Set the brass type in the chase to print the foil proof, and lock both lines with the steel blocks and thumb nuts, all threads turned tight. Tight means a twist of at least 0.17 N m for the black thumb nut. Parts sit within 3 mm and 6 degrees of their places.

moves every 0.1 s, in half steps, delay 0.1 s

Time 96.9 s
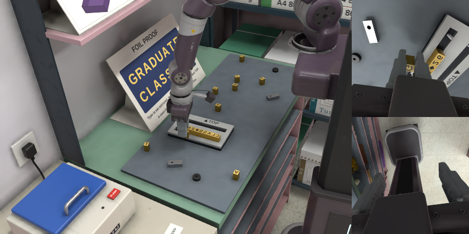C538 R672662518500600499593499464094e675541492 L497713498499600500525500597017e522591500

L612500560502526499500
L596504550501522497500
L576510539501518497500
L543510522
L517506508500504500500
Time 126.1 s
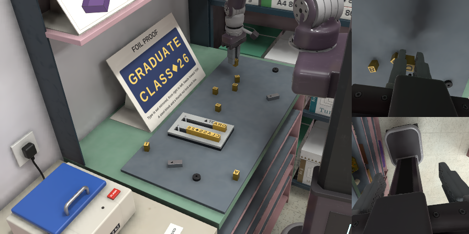C538 R672662519500600499593499464094e675541491 L544713598500600501570499571017e555592570

L456498375498486501500
L456498375498488501500
L456498375498488501500
L457498376498486501500
L457498376498486501500
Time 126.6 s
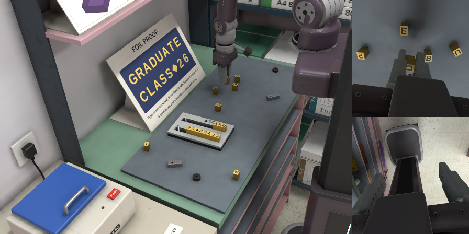C538 R672662519500600499593500464094e675541491 L532713565500600501561500579017e539587553

Re499500498 L457498376500486500500e452498403
L455498375500486500500e460502393
Re497500504 L454498378497488499500e469504388
L453502385497488499500
L455504395498488501500
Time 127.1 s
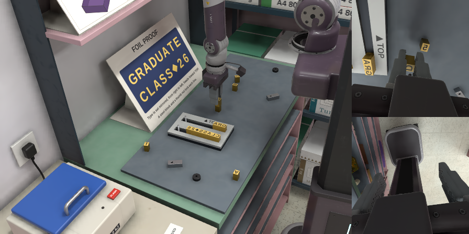C538 R672662518500600499593500464094e675542491 L522714535500600501552499585017e528587532

L466506423498492501500
L480502457498496501500
L490498483498498501500
hold
L500498500
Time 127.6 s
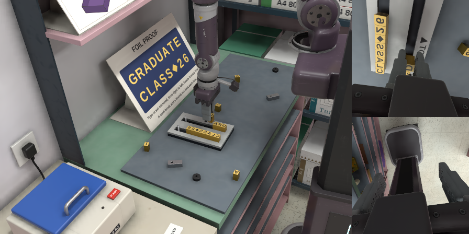C538 R672662518500600499593499464094e675541492 L515715518500600500547500588017e523588516

hold
L502502499
L502512499
L502524499
L503526501
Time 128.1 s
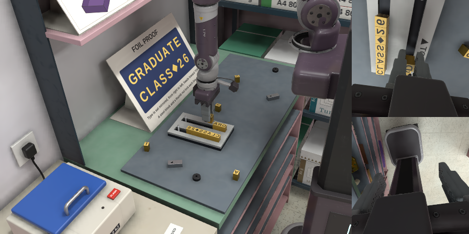C538 R672662518500600499593500464094e675541492 L515717518500600500547500588017e523591516

L504522500
L504516498
L504512498
L504508498
L502506499
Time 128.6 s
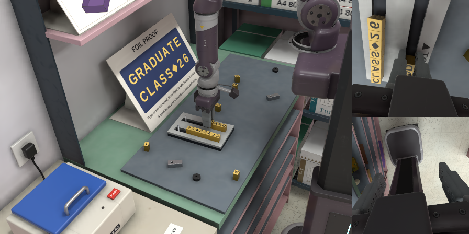C538 R672662519500600499593500464094e675541492 L515723518500600500547500588017e524596516

hold
hold
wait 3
L501500502
hold
hold
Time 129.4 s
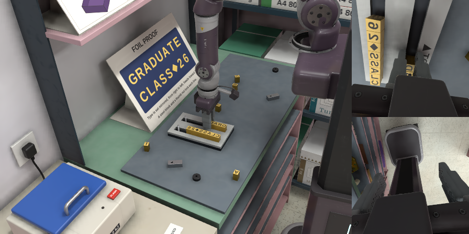C538 R672662518500600499593500464094e675541492 L515724518500600500547500588017e524597516

hold
L503500501500500500513
hold
hold
hold
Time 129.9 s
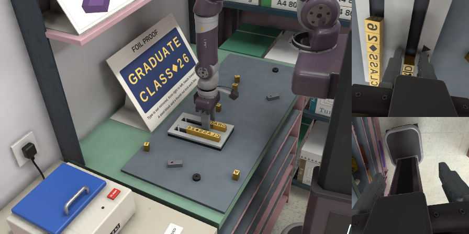C538 R672662519500600499593499464094e675541492 L515724518500600500547500588030e524597517

L504498498
hold
hold
L502484499
L504470503
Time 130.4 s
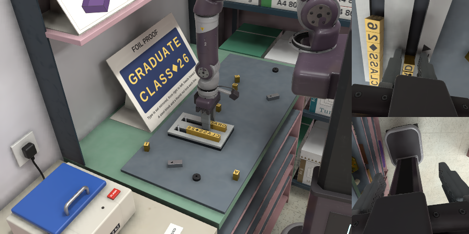C538 R672662519500600499593499464094e675541492 L515723518500600500547500588030e524596516

L509464515500504500500
L517468536500512500500
L532480567500524500500
L542492593500534500500
L548500606500538500500
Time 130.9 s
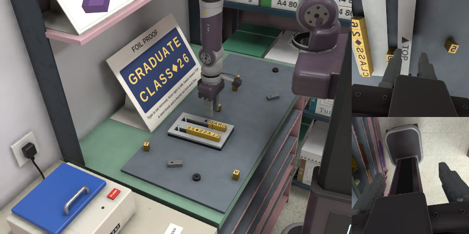C538 R672662518500600499593499464094e675541492 L520716529500600500558500582030e528590524

L552500610500538500500
L554500609502540499500
L553502608502540499500
Re499500498 L553502608502540499500e527502604
Re498500496 L551502604502538499500e527500604
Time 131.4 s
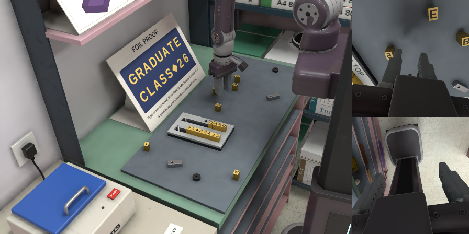C538 R672662519500600499593499464094e675541491 L533716562500600499585501553030e542590554

L553504603502538499500
L554504605503540501500
L553506603504538498500
L547508595502536499500
L535508570502526499500
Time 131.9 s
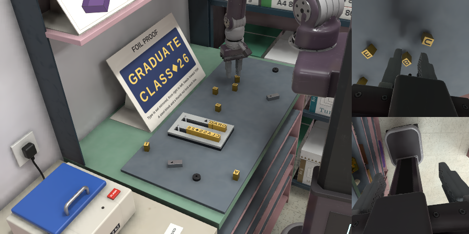C538 R672662519500600499593499464094e675541491 L545717587500600499597500523030e553592569

L520504542502516499500
L508502516
hold
L502498499
hold
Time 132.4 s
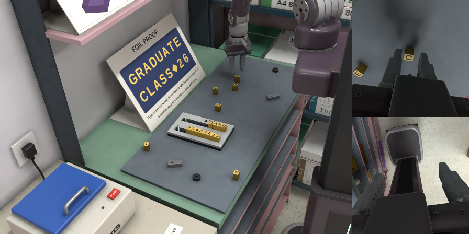C538 R672662519500600499593499464094e675541491 L549718595500600500599500513030e558595574

hold
L501510497
L500522496
L498528496
L498528496
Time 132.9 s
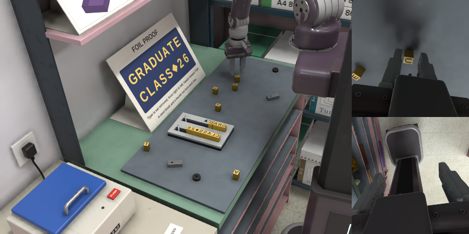C538 R672662519500600499593499464094e675541491 L548723595500600500599500513030e558599574

L501522497
L503512496
L501504497
hold
hold
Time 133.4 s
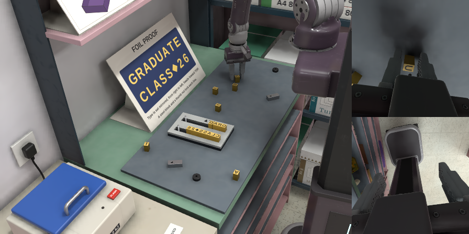C538 R672662519500600499593500464094e675541491 L548727595500600500599500513030e558603575

L502498499502498499470
hold
L501498497500500500500
hold
hold
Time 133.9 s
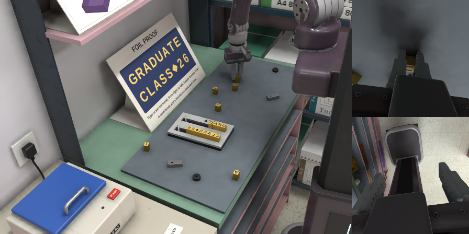C538 R672662519500600499593499464094e675541491 L548727595500600500599500514017e557603575

hold
hold
hold
L502496495
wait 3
L501482497
L501464497
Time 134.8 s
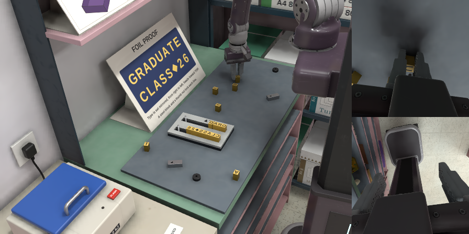C538 R672662519500600499593499464094e675541491 L548726595500600500599500514017e558601574

L500444496
L497432488500496500500
L485452463500486500500
L469476435500478500500
L456492412498470501500
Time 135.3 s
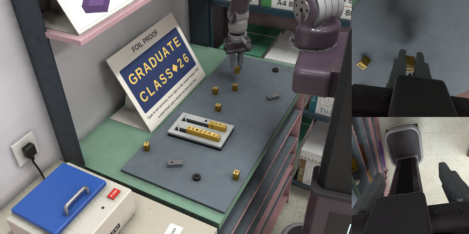C538 R672662519500600499593500464094e675541491 L547714591500600501598500518017e557590571

L449498396498462501500
L447498388500460500500
L447498388500460500500
L447498388500460500500
L447498388499460498500
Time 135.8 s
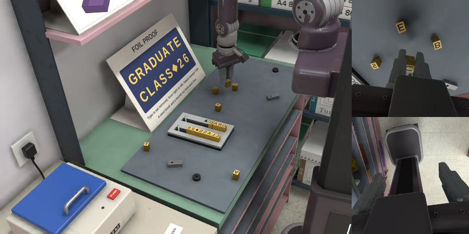C538 R672662519500600499593500464094e675541491 L533713565500600501587500550017e540586557

L445498389499460498500
L445498389498460501500
L444498391498460501500
L448498394498462501500
L459504409498468501500
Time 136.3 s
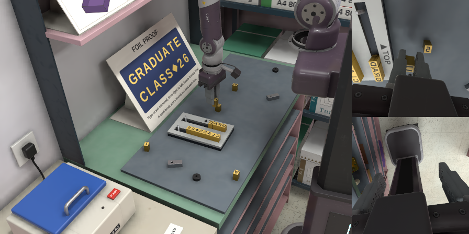C538 R672662519500600499593500464094e675541491 L517713532500600500560500580017e522586527

L469510430500474500500
L484510461501484502500
L496506486
L502502499500500500500
hold
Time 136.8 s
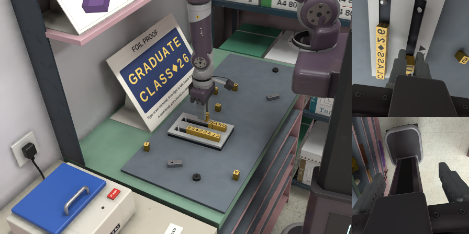C538 R672662518500600499593500464094e675541491 L511715520500600500546500589017e518588518

hold
hold
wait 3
L501498502
hold
L503498501
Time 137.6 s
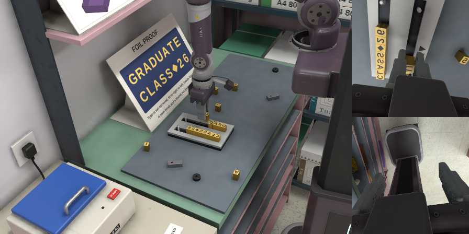C538 R672662519500600499593499464094e675541491 L511715520500600500547500589017e518588519

hold
hold
L502510499
L504524500
L504526500
L504520498
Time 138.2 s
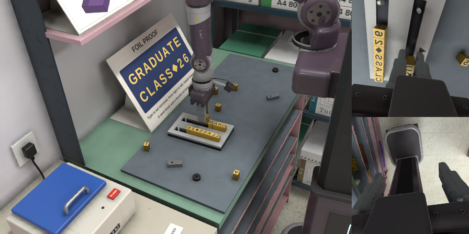C538 R672662519500600499593500464094e675541491 L511718520500600500546500589017e517591519

L504516498
L502512499
L504508498
L504506498
hold
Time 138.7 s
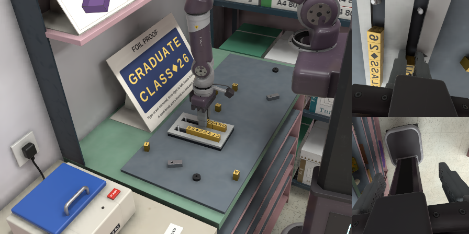C538 R672662519500600499593500464094e675541491 L512723520500600500547500589017e516596519

hold
L503498501500500500513
hold
hold
hold
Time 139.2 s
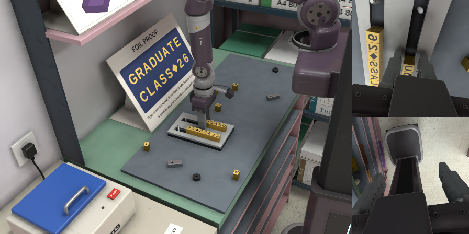C538 R672662519500600499593499464094e675541491 L512724520500600500547500589030e516596519

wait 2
L502484499
L504470498
L512462488500496500500
L523460474500490500500
L541460452500480500500
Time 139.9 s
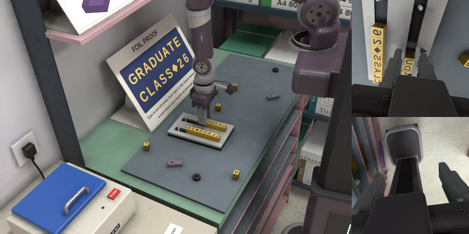C538 R672662519500600499593499464094e675541491 L513717518500600500545500590030e518589516

L554462432500474500500
L562462424500472500500
L560464430499474498500
L543474451497480499500
L525486473497490499500
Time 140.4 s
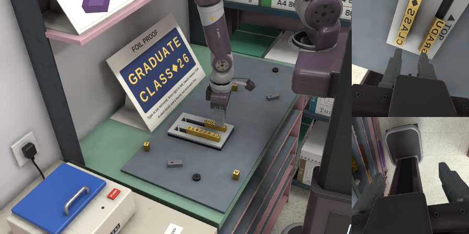C538 R672662518500600499593499464094e675541491 L527707501500600501523499597030e522580500

L511494490
L504498498500498500500
hold
hold
L504498500 B500500501
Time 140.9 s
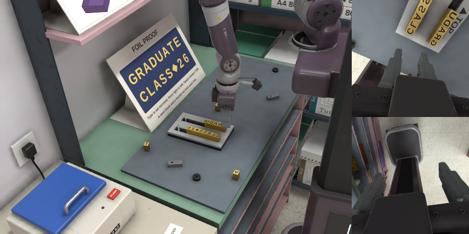C538 R672662519500600499593499464094e675541491 L529706499500600500520500598030e523579498

B499498509
B498495525
B497492541
B497490553
B496488562
